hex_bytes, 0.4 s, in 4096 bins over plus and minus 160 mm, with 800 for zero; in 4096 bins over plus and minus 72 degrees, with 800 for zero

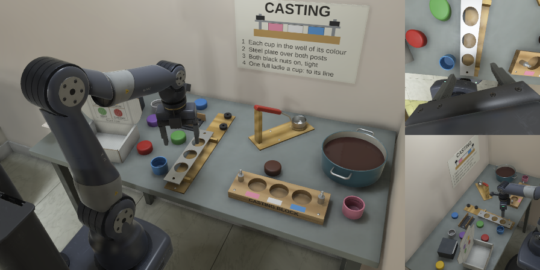R -133 683 836, 1 100 0, 100 -1 -5, 84. Base. Camera 824, -6 62 78, 99 10 0

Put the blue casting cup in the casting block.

88F48A91580381247C3C8800800800
